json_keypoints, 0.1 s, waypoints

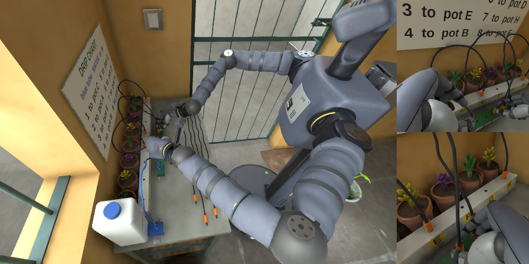R 693 -6 68, 42 48 -77, 75 -66 0, 7, tips 15 31 125, 15 63 125, 7 43 74, -10 40 66, -21 39 60. L 620 165 201, 8 -76 -65, -99 -10 0, 9, tips 15 -30 124, 16 -64 126, 6 -44 74, -10 -40 66, -21 -39 60. Base. Camera 445 585 751, 5 -66 -75, -99 -14 6
{"right": {"points": [642.1, -63.3, 160.4, 683.0, 2.8, 68.0, 703.2, -15.2, 68.0], "thumb": [14.9, 31.1, 124.6], "index": [15.2, 63.0, 125.5], "middle": [6.6, 43.4, 74.0], "ring": [-10.1, 40.1, 65.8], "little": [-21.1, 38.9, 59.7]}, "left": {"points": [610.1, 255.6, 278.9, 605.5, 163.5, 200.8, 633.9, 166.4, 200.9], "thumb": [14.8, -30.1, 124.4], "index": [15.5, -63.7, 125.7], "middle": [6.5, -43.6, 74.3], "ring": [-10.1, -39.9, 65.9], "little": [-21.1, -38.7, 59.6]}, "base": [0.0, 0.0, 0.000]}

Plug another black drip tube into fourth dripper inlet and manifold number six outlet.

{"right": {"points": [642.3, -65.4, 160.3, 685.8, -1.7, 67.8, 700.7, -15.0, 67.8], "thumb": [14.9, 37.0, 124.6], "index": [15.7, 57.7, 125.5], "middle": [6.5, 43.5, 74.1], "ring": [-10.2, 40.2, 65.7], "little": [-20.8, 38.8, 59.8]}, "left": {"points": [610.2, 255.2, 278.2, 606.6, 163.1, 200.1, 634.8, 166.4, 200.1], "thumb": [14.9, -29.9, 124.6], "index": [15.1, -63.8, 125.7], "middle": [6.4, -43.6, 74.0], "ring": [-10.1, -40.4, 65.6], "little": [-20.8, -38.6, 59.7]}, "base": [0.1, 0.0, 0.000]}
